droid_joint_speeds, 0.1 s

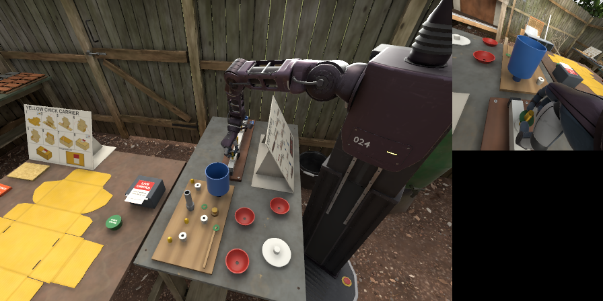R joints 12 84 -125 73 75 65 30, 72 -497 88, 1 27 -96, 100 -3 0, 11, tips 13 22 91, 15 54 92, 5 38 53, -8 36 47, -18 35 43. Torso joints 796. Base. Camera 622 4 758, -54 -54 -65, -69 73 -3

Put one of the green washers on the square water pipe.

[-0.09, -0.17, 0.00, -0.18, 0.10, 0.06, 0.02, 1.00, 0.000, 0.000, 0.000, 0.000, 0.000, 0.000, 0.000, 0.000, 0.000, 0.000, 0.000, 0.000, 0.000, 0.000, 0.000, 0.000, 0.000, 0.000, 0.00]
